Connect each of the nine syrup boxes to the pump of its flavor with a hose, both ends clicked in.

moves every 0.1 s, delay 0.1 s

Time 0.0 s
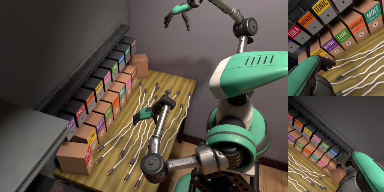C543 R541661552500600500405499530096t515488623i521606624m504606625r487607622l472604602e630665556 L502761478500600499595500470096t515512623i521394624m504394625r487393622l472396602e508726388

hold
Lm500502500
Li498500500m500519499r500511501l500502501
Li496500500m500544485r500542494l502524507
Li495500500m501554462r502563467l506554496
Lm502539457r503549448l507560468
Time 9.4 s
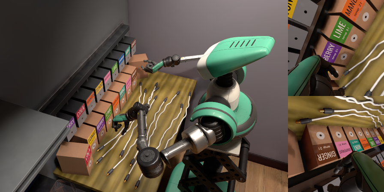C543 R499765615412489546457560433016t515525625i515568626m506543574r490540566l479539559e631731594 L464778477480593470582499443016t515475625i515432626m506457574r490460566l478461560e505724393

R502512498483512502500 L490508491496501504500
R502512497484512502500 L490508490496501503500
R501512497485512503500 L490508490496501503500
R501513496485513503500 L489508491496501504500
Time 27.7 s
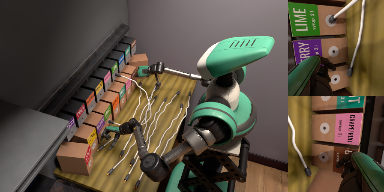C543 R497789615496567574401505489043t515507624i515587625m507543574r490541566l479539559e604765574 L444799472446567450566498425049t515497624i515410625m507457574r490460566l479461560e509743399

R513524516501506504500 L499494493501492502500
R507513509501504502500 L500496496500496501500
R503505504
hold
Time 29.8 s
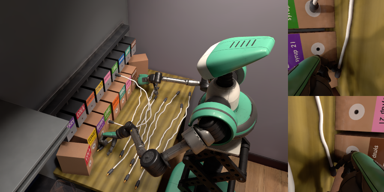C543 R497811623502567574400506497039t515509624i515583625m507543574r490541566l479539559e602769568 L440811471452567443573494432041t515492624i515416625m507457574r490460566l479461559e509747408

R499500501500500499500t501515499i501485499m500500498r500500498l500500498 Lt500501500i500498500m500500501r500500501l500500501
R500500500500500499500t502529495i503473494m500500497r500500497 Lt499507500i499490501
R500499500t503533492i504469491m500500497l500500497 L500500500499500499500t499508501i499491501
R499499500500500499500t499492501i498510501m500500502r500500502l500500502 L500500501t500503500i500497500
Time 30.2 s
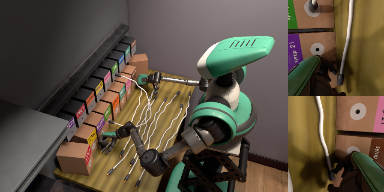C543 R497812623503567574400507497006t516531622i517560622m507544572r490541564l479540558e601769568 L440812472452567443573494432031t515485624i515421625m507457574r490460566l479461560e509748408

R499500500t499484504i497518505r500500502l500500502 Lt500498500i500501500
Rt499481504i497519504 Lt500499500
Rt500498501i499503501r500500501 L499499500t500497500i500502500
R500500500500500502500i500497500 L499499500499500499500t500495500i500504500l500500499
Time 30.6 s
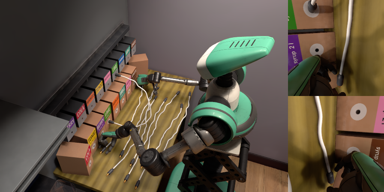C543 R497812623503567574400508497026t515518625i515576626m507544574r490541565l479539559e600769568 L440812472453567442573492432030t515484624i515422625m507457574r490460566l479460560e509748409

R500500500500500504500t500507500 Lt501485498i501514498m500500498r500500497l500500498
R500501500500500506500t500504500 L500500501t500497500i500503500m500499500r500501500l500501500
R500502500500501506500t500513497i501489497m500500499r500500499 L500500501501500501500t500491499i500509499m500500499r500500499l500500499
R499503500500503504500t500501500i500497500m499500500r499500500 L500501501502500502500t499503501i499498501m500500501r500500501l500500501
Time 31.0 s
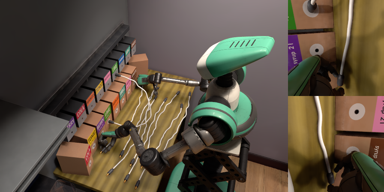C543 R497812623499567574400502497018t515525625i515572626m507544574r490541566l479539559e601770567 L439812472454567442573491432017t516475624i516430625m507456573r490460565l479461559e509748409

R499504500500505502500t501508498i501492498r500500499 L500501500503500503500t500493499i500508499m500500499r500499499l500500499
R499503499500504500500t500495501i499502501m500500501r500500501 L500501499504500504500t500501501i500499501m500500501r500500501l500500501
R500501499500502500500 L500501500504499504500t501491498i501509498m499500500r499500500l501500500
L500503501502496503500t500503501i500497501m500500501r500500501l501500501
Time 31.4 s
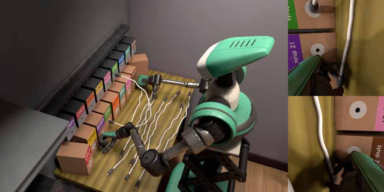C543 R496814623502567574400500502011t515529624i515566625m506543574r490541566l479539559e600771565 L439812472451567444573498432012t515472624i516434625m507457573r490460565l478461559e509748408

Rt500498500 L499504501501494501500
R500500501 L500504501500495500500i499495501
hold
Lt500501500
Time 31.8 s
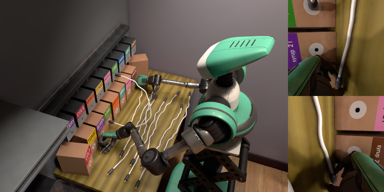C543 R496814623502567574400500502015t515525624i515568625m506543574r490541567l479540559e600771564 L439813472453567442578500437015t515474625i515432625m507457574r490460566l479461560e510750411

hold
L500500499
R499500499t500505500i500495500 L500500500500498500500t500495500i500505500
R499501498500501500500 L500501501500494500500
R498501497i500495500 L500502502500492500500t500495500i500506500
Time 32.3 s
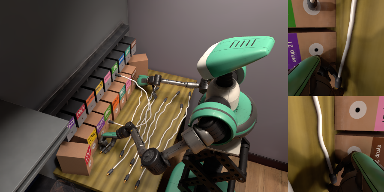C543 R496814623502567574400500502012t515528624i515566626m506543574r490541567l479540559e600771564 L439813473454567441579500438012t514472624i515434626m507457574r490460566l479461560e510750411

R498500498500501500500t500504500i501495500 Lt501495500i501506500
Ri501495500 Lt501495500i501507500
Rt500504500i500494500 Lt500495500i501508499
Rt501507498i501492497r500500499 Lt501499499i501506498
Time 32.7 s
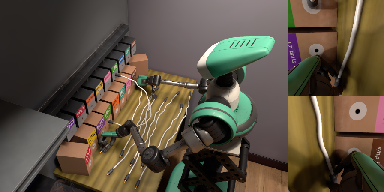C543 R496814622502567574400500503006t515531624i516562626m506543574r490541567l479540559e599772564 L439813473458567439582500443006t515467625i515436627m507457574r490460566l479461560e510751415

Rt502523492i504477490m500500497r500500497l500500498 Lt502484494i504520493m500500499r500500499l500500499
Rt504530487i506471485 Lt504469486i506533484m500500497r500500497l500500497
Rt503522491i504479491m500500497r500500497l501500497 Lt506460479i509541476
R500493499t502518493i503483493m500500497r500500497 L502496500i509542475m500500497r500500497l501500497
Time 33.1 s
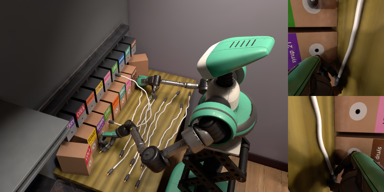C543 R496814622502567574400500504003t515533624i516559625m506544572r490540564l478540557e599772564 L439813473457567439582500443002t515464624i516439626m507456572r490460564l479461558e510751415

R501481499m500500497r500500497l501501498 L502483499t506462479i509542475m500500497r500500497
R503466498500498499500i503482493m500500497r500500497l500500498 L504466499498502497500t505465482i508540478m500500497r500500497l501499498e493485487
R507454494500495497500m500500497r500500497l500500498 L509455497495505494500t504472487i507533484m500500497r500500497l500500498e491479482
R511449489500492496500t503520493i504480492m500500497l500500498 L515451495492508491500t503480492i505526489m500500497r500500497l500500498e491477480
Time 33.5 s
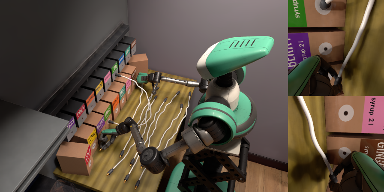C543 R496805621502567574400501502004t515533624i516559625m507544568r490540560l479540554e601771565 L440805473458567438581497442002t515464624i516439626m507456569r490460560l479460555e509749412

R513451486500490496500t503524491i503476489m500500497r500501497l500501498 L518453494490510488500t503477490i505528487m500500497l500500498e493478481
R514455483500489495500t504528488i503472486m500500497l500501498 L519458494489511487500t503473488i506532485m500500497r500499498l500499498e494479484
R513458481501488495500t505531486i501469483 L518462494489512488500t504468485i507535482m500500497e494480487
R512461480501488495500t507535483i504465480m500501498r499501499l500501499 L518466493488512489500t505465482i508539478m500499498r499499499l500499499
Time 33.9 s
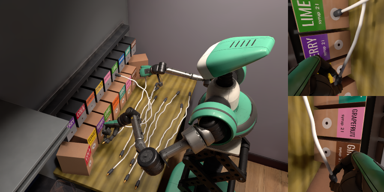C543 R501785615495567574401507488003t514533623i517559625m507544564r491541557l479541552e608766573 L448787470459565436570477432002t515464624i516439626m507456565r491459558l479460552e506740405

R510462479501489495500t508538480i508463477 L516468493488512489500t505462479i508542475r499499499l500499499
R509463476501489495500t507538480r499501499 L515470493487513490500m500499499
R507464473501489495500r500501499 L513471494487514490500i509542475r500499499
R506464471501488496500 L512473493487514491500t505463480r500498499
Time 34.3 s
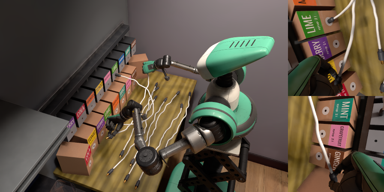C543 R505771606488566574405513472003t516534623i516559625m507545563r490542556l478542551e612761579 L454775468456559433552456427002t516464623i516438626m507455563r490458557l478459551e504733401

R504464468501488496500 L510474493488514492500
R502465464501488495500 L508475494488514494500
R499466461501488495500 L505476494488514495500t504466483i508539478
R497468458501488496500 L503478494488515495500t504467484i508538479l500499500
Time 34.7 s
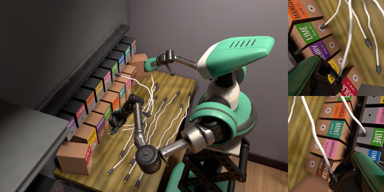C543 R506757592479565573412520457003t516534623i516559625m507545563r490543556l478542551e610756583 L458764465448553433532439427002t516464623i516438626m507455563r490457556l478459551e503728399

R495470456502488497500 L502479494488516496500t502474489i506532485m500500499r500499499l500499499
R493473455502488497500 L501479494489516497500t501482493i504524490
R492476453502487496500t504534483i507466481r500501500 L499480494489516497500t501483494i504522492
R490482452502487496500t503528488i506472486m500500499r500501499l500500499 L498480495490517498500
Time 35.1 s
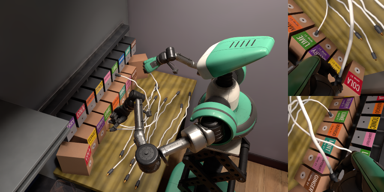C543 R503745574470564571421525444003t516534623i516559625m507545563r490543556l478542551e598754584 L458755463436545438513427433003t515465624i517439626m507455562r490456555l478458550e502723397

R489489452503487496500t502520493i504479491m500501498l500501499 L497480495490517499500
R487498452503487496500t502517494i503482493m500501499e467501484 L497480496490517500500
R486507452503486496500 L497480499490518500500t502481493m500500501r500501501l500500501
R483518455504486496500m500500501l500499500 L497482502491517500500
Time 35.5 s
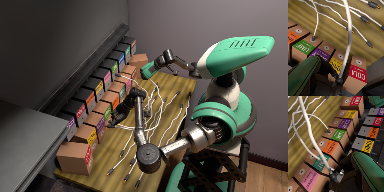C543 R498742555461563567434532432005t516533624i516559625m507546561r490543555l478543550e584752580 L457747462422538449497418443004t515466624i517439626m507455562r490456555l478458550e503719394

R482529459505486497500t503520493i504480492 L496483507492516501500
R480538465505487497500t503524490i505476489r500500501l501499501 L497486514494514501500
R479545471504488496500t503528488i505472486 L497490521495512502500
R478549478505490496500t504532485i506469483 L497494528496509501500
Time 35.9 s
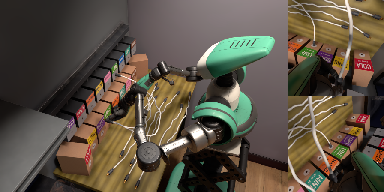C543 R490754538453561564449541424004t516533624i516559625m507546562r490543556l478542551e577755574 L455741466413533464486413453004t515466624i517439626m507455563r490457556l478458551e503716394

R477551484505491497500t504535483i507466481 L496498534497506501500e489496529
R476552489505491498500t505538480i508463478 L495501540498504501500
R474552493505491497500 L493503544499503501500
R472551497505492497500i508463477 L490506546499502500500t503479492i503524490
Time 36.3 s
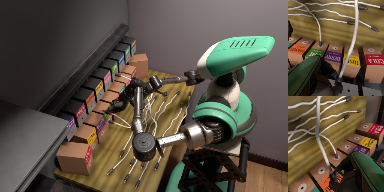C543 R480775532448558562461549422004t516534623i516559625m507546562r490543556l478542551e575758569 L452740480410530470484410458004t515466624i517439626m507455563r490457556l478458551e499715405

R470547501505494498500 L485507546t503475490i504528488
R471539505504496499500 L481508540t504471487i505531485
R474526507502497500500 L478507530500501501500t504467484i507534482
R482513506 L482505517t505464482i508538479
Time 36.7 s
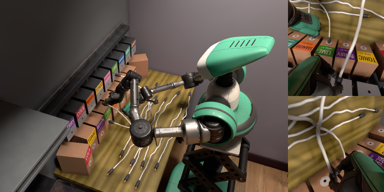C543 R469792532445556562469556423004t516534623i516559625m507546562r490543556l478542551e571759564 L446743498409530470484410459003t516465624i515439626m507455563r490457556l478458551e496715423

R491504503500499500500 L491502506t505461478i509541475
Rt504535483i507465480
Rt503528488i506471486r499500499l500501499 Lt504468484i507536481r499500499
Rt502520493i504479491m500500499r499501498 Lt503476490i506529487m500499499r499499498l500500499
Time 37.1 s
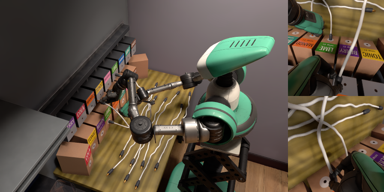C543 R465794533444556562470556423004t516534624i516559625m507546562r490543556l478542551e569759562 L442744501409529471484410459002t516464623i515439626m507455563r490457556l478458551e496716428

R501500501t501517494i503482493 Lt502483494i504522491
Rr501500500 Li504521492m500500499
Rt503517494m500500501r500499501 Lt501483494m499501500r500500501
L500499500
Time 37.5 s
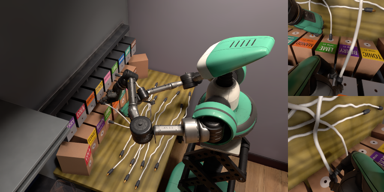C543 R465794534444556562470556423005t515533624i516559625m507546561r490544555l478543550e569759562 L442744501409529471484410459004t516466624i517439626m507454562r489456554l477458550e496716427

Lt501481493m500500501l501500501
hold
hold
hold
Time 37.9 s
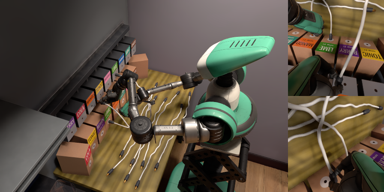C543 R465794534444556562470556423005t516533624i516559625m507546562r490543556l478542550e569759562 L442744501409529471484410459004t516466624i517439626m507455562r489456556l478458551e496716427

hold
hold
hold
hold
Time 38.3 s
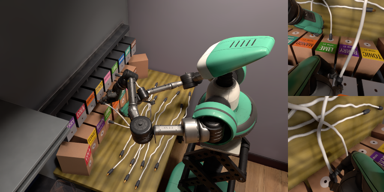C543 R465794534444556562470556423005t516533624i516559625m507546562r490543556l478542550e569759562 L442744501409529471484410459004t516466624i517439626m507455562r489456556l478458551e496716427

hold
hold
hold
hold
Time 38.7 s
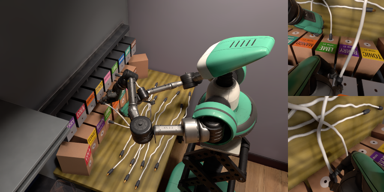C543 R465794534444556562470556423005t516533624i516559625m507546562r490543556l478542550e569759562 L442744501409529471484410459004t516466624i517439626m507455562r489456556l478458551e496716427

Lt503481493i502522491
hold
hold
Rt500518494l500499501
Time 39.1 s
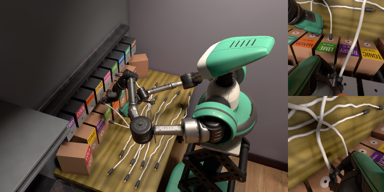C543 R465794534444556562470556423005t516533624i516559625m507546562r490543556l478542550e569759562 L442744501409529471484410459004t517466624i515439626m507455562r489456556l478458551e496716427

hold
hold
hold
Lt500481493
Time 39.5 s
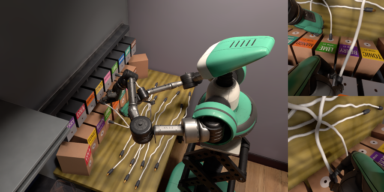C543 R465794534444556562470556423005t515533624i516559625m507546562r490543556l477542551e569759562 L442744501409529471484410459004t517466624i515439626m507455562r489456556l478458551e496716427

R500500500
R499506504500501499500 L496503496499499499500
R498515510499502498500 L489508491499499497500
R497519512499503497500 L487512489499499496500
